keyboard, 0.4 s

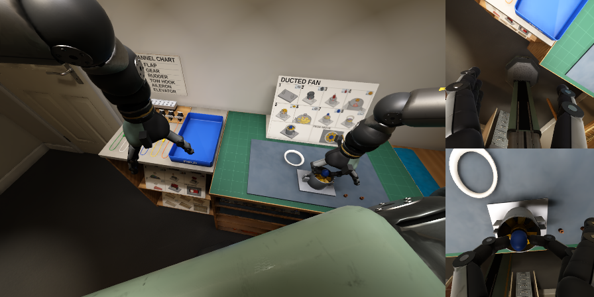R 392 532 287, 0 100 0, 98 0 -19, 28, tips 0 -24 129, 23 102 129, 0 22 130, -23 102 129. L -166 349 243, 0 100 0, 96 0 28, 126, tips 0 76 145, 23 -74 147, 0 -74 147, -23 -74 147. Base. Camera 1470, 0 79 61, 100 0 0

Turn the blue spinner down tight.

R> q28 x22 thumb 0 9 0 middle 0 -8 0
